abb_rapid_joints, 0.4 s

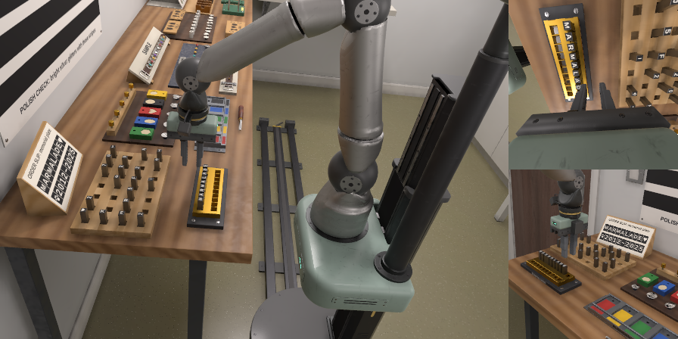R joints 16 6 11 121 -2 53 -93, 426 -37 84, 0 0 -100, 100 -1 0, 23. Torso joints 418. Base. Camera 351 772 687, -8 -79 -60, -99 1 11
MoveAbsJ [15.9,6.1,11.3,120.7,-1.8,53.5,-93.0], vmax, fine, tool0;
g_MoveTo 22.9;
Set_torso [418.1];
Set_base [0.0,0.0,0.0];

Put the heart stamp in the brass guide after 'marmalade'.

MoveAbsJ [9.2,16.5,13.9,107.2,-4.9,57.0,-82.6], vmax, fine, tool0;
Set_base [0.0,-0.2,0.0];
